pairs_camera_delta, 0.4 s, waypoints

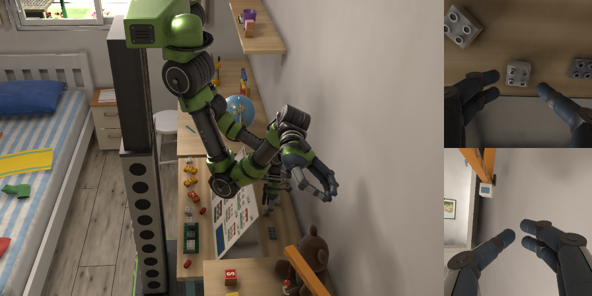R 239 106 905, 48 74 -47, 80 -16 57, 6, tips 0 -12 146, 12 11 147, -12 11 147. L 200 262 1739, -14 79 60, 1 61 -80, 44, tips 0 31 145, 12 -30 147, -12 -30 147. Base. Camera 1305, 2 -80 -61

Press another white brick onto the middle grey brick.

R: grip=-1 thumb thumb_x=+0 thumb_y=+0 thumb_z=+0 index index_x=+0 index_y=+0 index_z=+0 middle middle_x=+0 middle_y=+0 middle_z=+0 | L: position x=+0 y=+21 z=+17 rotation rx=-0.4 ry=+1.7 rz=+1.1 grip=-17 thumb thumb_x=+0 thumb_y=-8 thumb_z=-1 index index_x=+0 index_y=+7 index_z=-1 middle middle_x=+0 middle_y=+7 middle_z=-1
